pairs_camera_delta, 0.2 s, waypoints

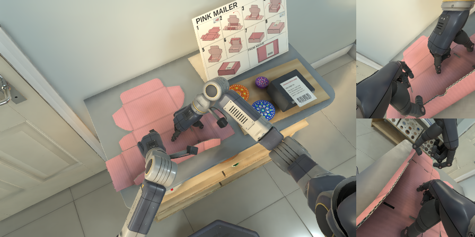R 31 55 986, 4 46 89, -91 38 -15, 72, tips 16 -14 122, 17 103 125, 6 44 75, -10 40 66, -22 39 60. L -68 109 904, 3 37 93, 38 85 -36, 30, tips 16 -15 107, 16 -77 108, 6 -44 74, -10 -40 66, -21 -39 60. Base. Camera 915, -6 -46 -89

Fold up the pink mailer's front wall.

R: position x=+3 y=+8 z=+12 rotation rx=-0.3 ry=+0.4 rz=-0.8 grip=-15 thumb thumb_x=-3 thumb_y=+6 thumb_z=+1 index index_x=+1 index_y=-12 index_z=+3 middle middle_x=+0 middle_y=+0 middle_z=+0 ring ring_x=+0 ring_y=+0 ring_z=+0 little little_x=+0 little_y=+0 little_z=+0 | L: position x=-5 y=+3 z=-27 rotation rx=+0.1 ry=+0.0 rz=+0.1 grip=-1 thumb thumb_x=+0 thumb_y=-1 thumb_z=+0 index index_x=+0 index_y=+0 index_z=+0 middle middle_x=+0 middle_y=+0 middle_z=+0 ring ring_x=+0 ring_y=+0 ring_z=-1 little little_x=+0 little_y=+0 little_z=+0 | base forward=+0 left=+0 turn_left=+0.0
